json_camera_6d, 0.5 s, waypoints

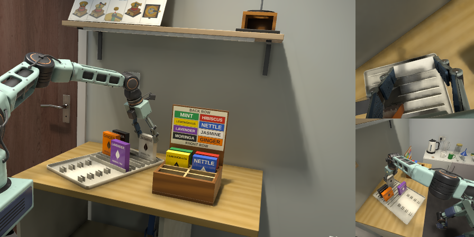R -135 80 1419, 22 81 54, 78 18 -59, 86. Base. Camera 503, 8 -98 -21
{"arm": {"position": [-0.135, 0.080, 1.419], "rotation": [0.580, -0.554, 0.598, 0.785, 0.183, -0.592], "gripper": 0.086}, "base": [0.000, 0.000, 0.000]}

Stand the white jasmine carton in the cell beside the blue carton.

{"arm": {"position": [-0.133, 0.041, 1.410], "rotation": [0.579, -0.554, 0.598, 0.785, 0.182, -0.592], "gripper": 0.083}, "base": [0.000, 0.000, 0.000]}
